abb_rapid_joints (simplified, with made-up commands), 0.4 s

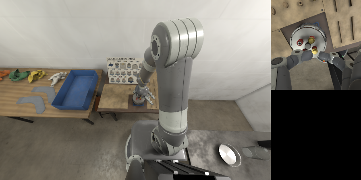R joints -21 23 -4 133 -3 27 119, 424 115 121, 0 0 -100, -37 -93 0, 13, tips 0 -20 158, 30 117 164, 0 17 160, -30 117 163. Torso joints 844. Camera 9 159 874, 55 1 -84, 3 -100 0
MoveAbsJ [-21.4,23.4,-4.1,133.5,-2.7,26.6,118.7], v10, fine, tool0;
g_MoveTo 13.4;
Set_thumb [0.0,-19.8,158.3];
Set_index [30.3,116.7,164.0];
Set_middle [0.0,16.9,160.0];
Set_ring [-30.3,117.3,163.4];
Set_torso [844.0];

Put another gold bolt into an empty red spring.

MoveAbsJ [-9.4,29.9,2.4,121.5,-10.9,32.8,89.1], v300, fine, tool0;
g_MoveTo 14.0;
Set_thumb [0.0,-19.6,158.3];
Set_index [30.3,123.8,158.3];
Set_middle [0.0,17.0,159.7];
Set_ring [-30.3,125.8,156.5];
